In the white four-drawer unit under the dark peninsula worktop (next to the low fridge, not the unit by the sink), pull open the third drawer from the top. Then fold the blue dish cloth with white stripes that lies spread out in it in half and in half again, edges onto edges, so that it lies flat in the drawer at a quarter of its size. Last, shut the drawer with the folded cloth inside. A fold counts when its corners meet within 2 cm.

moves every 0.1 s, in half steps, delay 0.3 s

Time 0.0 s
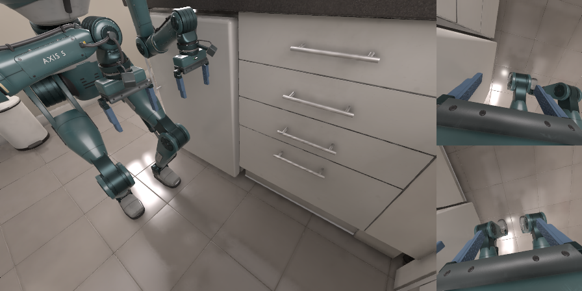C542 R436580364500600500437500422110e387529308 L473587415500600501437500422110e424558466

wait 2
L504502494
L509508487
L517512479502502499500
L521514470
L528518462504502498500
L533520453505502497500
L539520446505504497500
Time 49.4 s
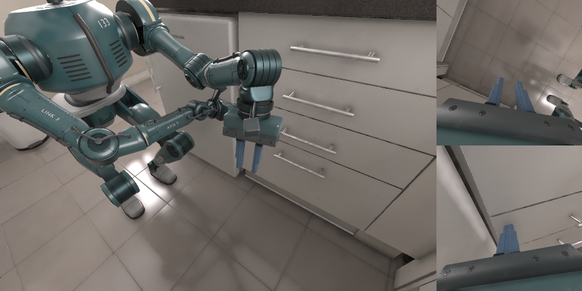C542 R516610420574534558563492423000e417584341 L510592324490597480409500541026e481562397

Re515472489
Re514474491
R502500504e512480497
R505500506e509488505
R506502508e507496510
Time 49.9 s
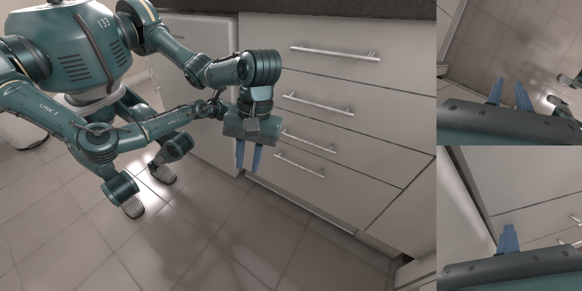C542 R516610420574534558563492423000e421578338 L510592324490597480409500541026e481562397

R506500508e505498511
R506500508e505496511
R507498510e506496513
R507500510e506498513
R508500507e506498513
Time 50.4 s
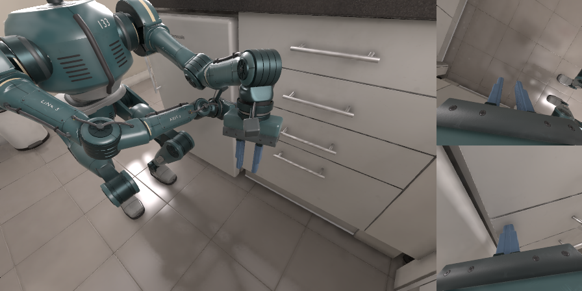C542 R517610422574534558564492423000e423576341 L510592324490597480409500541026e481562397

R500500500e498502501
Re498502501
L500500500
hold
hold
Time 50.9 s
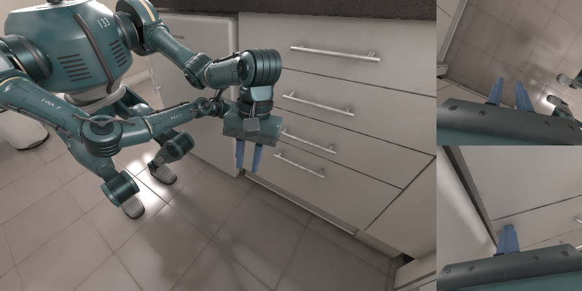C542 R518610422574534558564492423000e423576341 L510592324490597480409500541026e481562397

hold
R489496492
R475490481500502500528
R459484469
R447478463
R446476461
R453480467
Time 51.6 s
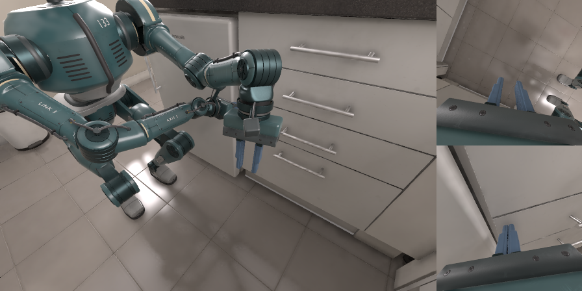C542 R512608419575534557563492423009e419578335 L510592324490597480409499541026e481562397

R471490481500498500500
hold
hold
hold
hold
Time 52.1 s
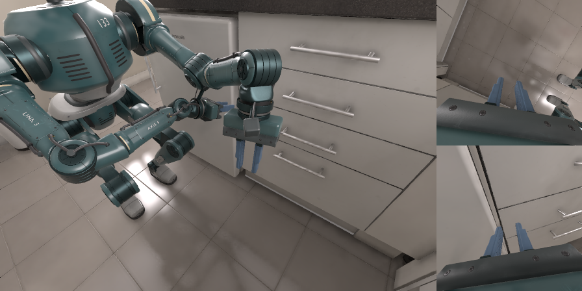C542 R503604412574534558563492423028e412580325 L510592324490597480409500541026e481562397

R500500500
hold
hold
hold
hold
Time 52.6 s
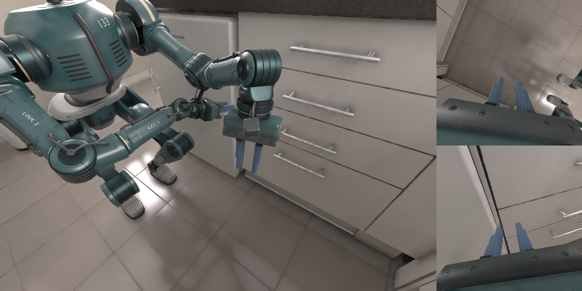C542 R503604412574534558563492423028e412579325 L510592324490597480409500541026e481562397

hold
hold
hold
hold
hold
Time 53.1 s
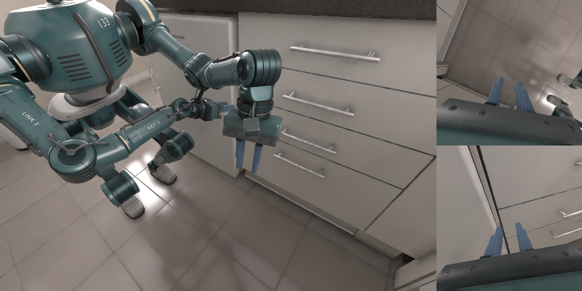C542 R503604412574534558563492423028e412579325 L510592324490597480409500541026e481562397

done
